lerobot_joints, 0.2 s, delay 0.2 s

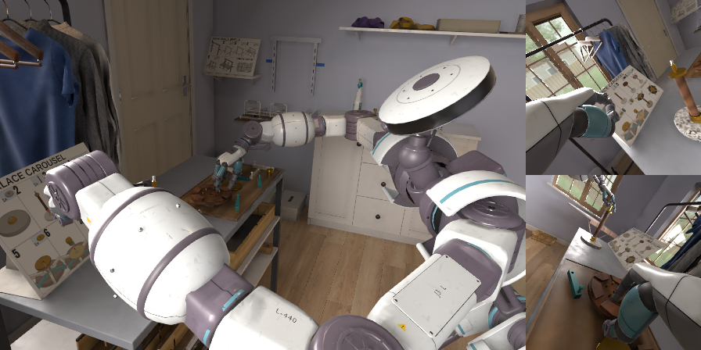R joints 101 89 -71 99 130 -47 -56, 681 -510 861, 18 19 -97, 66 71 26, 25, tips 21 26 153, 22 90 154, 9 54 93. L joints 124 50 -70 85 98 -53 -13, 912 201 1064, 24 -23 -94, -66 67 -33, 0, tips 45 -96 117, 40 -136 150, 7 -49 81. Torso joints 288. Base. Camera 538 864 1469, 0 -93 -37, -100 -1 4
{"right_j1.pos": 101.0, "right_j2.pos": 88.8, "right_j3.pos": -70.7, "right_j4.pos": 98.7, "right_j5.pos": 129.6, "right_j6.pos": -46.9, "right_j7.pos": -55.7, "right_grip.pos": 21, "right_thumb_x.pos": 21.4, "right_thumb_y.pos": 26.2, "right_thumb_z.pos": 152.8, "right_index_x.pos": 22.2, "right_index_y.pos": 89.9, "right_index_z.pos": 154.5, "right_middle_x.pos": 8.6, "right_middle_y.pos": 54.3, "right_middle_z.pos": 93.1, "left_j1.pos": 124.1, "left_j2.pos": 49.8, "left_j3.pos": -70.1, "left_j4.pos": 85.1, "left_j5.pos": 98.2, "left_j6.pos": -52.9, "left_j7.pos": -12.9, "left_grip.pos": 0, "left_thumb_x.pos": 44.7, "left_thumb_y.pos": -96.2, "left_thumb_z.pos": 117.1, "left_index_x.pos": 40.3, "left_index_y.pos": -136.2, "left_index_z.pos": 149.6, "left_middle_x.pos": 7.4, "left_middle_y.pos": -49.5, "left_middle_z.pos": 80.7, "t1.pos": 287.6, "forward.pos": 0.0, "left.pos": 0.0, "turn_left.pos": 0.0}

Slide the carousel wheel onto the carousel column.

{"right_j1.pos": 101.0, "right_j2.pos": 88.8, "right_j3.pos": -70.7, "right_j4.pos": 98.6, "right_j5.pos": 129.6, "right_j6.pos": -47.0, "right_j7.pos": -55.7, "right_grip.pos": 1, "right_thumb_x.pos": 21.5, "right_thumb_y.pos": 37.2, "right_thumb_z.pos": 152.8, "right_index_x.pos": 23.2, "right_index_y.pos": 79.3, "right_index_z.pos": 154.6, "right_middle_x.pos": 8.6, "right_middle_y.pos": 55.0, "right_middle_z.pos": 93.1, "left_j1.pos": 124.1, "left_j2.pos": 49.7, "left_j3.pos": -70.1, "left_j4.pos": 85.0, "left_j5.pos": 98.2, "left_j6.pos": -52.9, "left_j7.pos": -12.9, "left_grip.pos": 0, "left_thumb_x.pos": 44.6, "left_thumb_y.pos": -95.9, "left_thumb_z.pos": 116.9, "left_index_x.pos": 40.2, "left_index_y.pos": -136.4, "left_index_z.pos": 149.5, "left_middle_x.pos": 7.4, "left_middle_y.pos": -49.5, "left_middle_z.pos": 80.6, "t1.pos": 287.5, "forward.pos": 0.1, "left.pos": -0.1, "turn_left.pos": 0.0}
